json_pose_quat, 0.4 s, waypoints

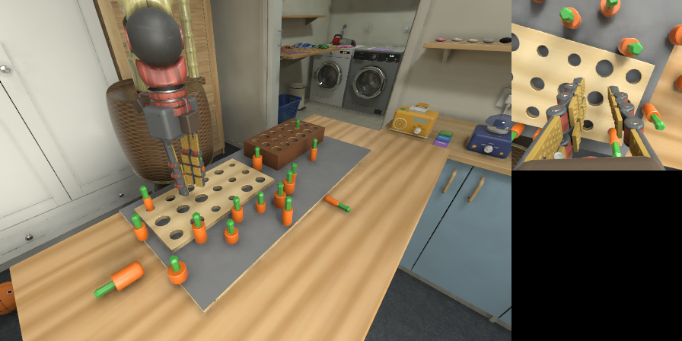R 530 -180 119, 2 0 -100, 37 -93 1, 29. Camera 933 -354 419, -61 57 -55, 69 72 -2
{"arm": {"position": [0.530, -0.180, 0.119], "rotation": [0.002, 0.982, 0.188, 0.010], "gripper": 0.029}}

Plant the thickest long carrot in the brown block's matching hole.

{"arm": {"position": [0.549, -0.273, 0.115], "rotation": [-0.031, 0.919, 0.384, 0.088]}}
